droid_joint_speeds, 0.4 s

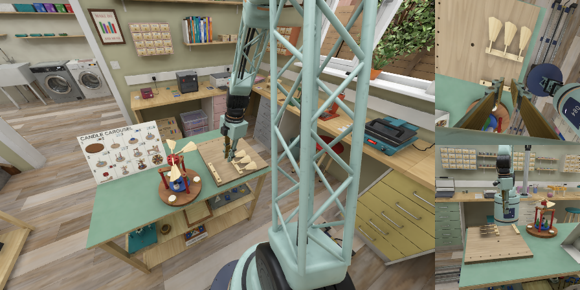R joints 16 25 130 8 26 60, 558 -130 173, 0 7 -100, -99 -12 0, 21. Torso joints 180. Base. Camera 57 174 758, 69 -32 -65, -42 -91 0

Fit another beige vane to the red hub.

[0.36, 0.23, 0.02, 0.09, -0.25, -0.25, 0.88, 0.000, 0.000, 0.000, 0.000]
